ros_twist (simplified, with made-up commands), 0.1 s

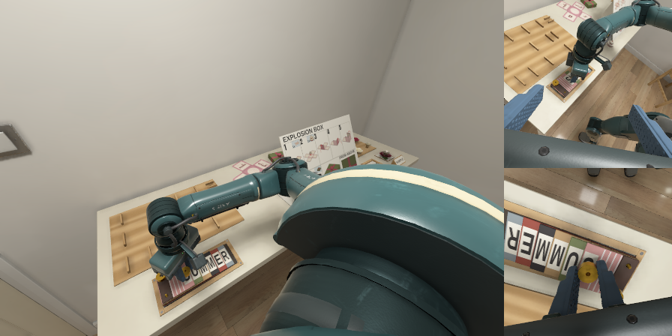R 379 -169 60, 0 0 -100, -24 97 0, 24. L 345 49 337, 4 -79 -61, -98 -15 14, 110. Base. Camera 83 -70 570, 50 -65 -57, -79 -61 0

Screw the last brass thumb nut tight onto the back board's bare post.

right_twist: {linear: {x: 0.057, y: 0.182, z: -0.001}, angular: {x: 0.00, y: 0.01, z: 1.44}}
right_gripper: {position: 0.014}
left_twist: {linear: {x: 0.000, y: 0.000, z: 0.000}, angular: {x: 0.00, y: 0.00, z: 0.00}}
left_gripper: {position: 0.110}
cmd_vel: {linear: {x: 0.000, y: 0.000}, angular: {z: 0.00}}
